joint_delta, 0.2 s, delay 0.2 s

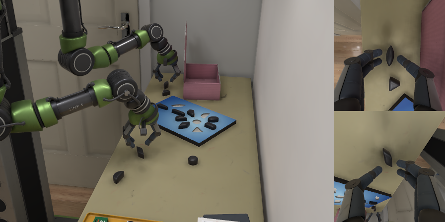R joints -31 -15 117 5 -65 -163, 351 -5 847, -17 21 -96, -94 -32 10, 31, tips 0 -25 145, 12 24 147, -12 24 147. L joints 49 -7 109 18 -70 119, 347 540 844, -9 31 -94, 99 -5 -12, 32, tips 0 26 146, 12 -24 146, -12 -24 146. Torso joints 664. Base. Camera 599 -1012 1487, -14 88 -46, 99 16 0

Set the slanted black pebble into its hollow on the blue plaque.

R504500495506502494499t500500500i500499499m500500500 L500500500500500500501t500500501i500500500m500500500 B500500500
